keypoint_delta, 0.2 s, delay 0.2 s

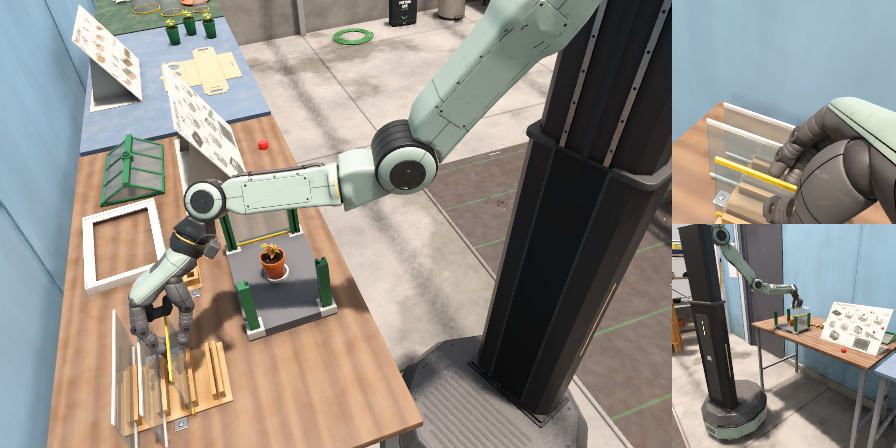R -342 719 509, 10 91 -39, -95 -3 -31, 18, tips 20 38 149, 31 75 150, 8 75 150, -13 49 79. Base. Camera 857, -4 67 74, 100 6 0

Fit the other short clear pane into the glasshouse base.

R501511496496500498505500501t500500500i500500500m500501500r500500500 B500500500
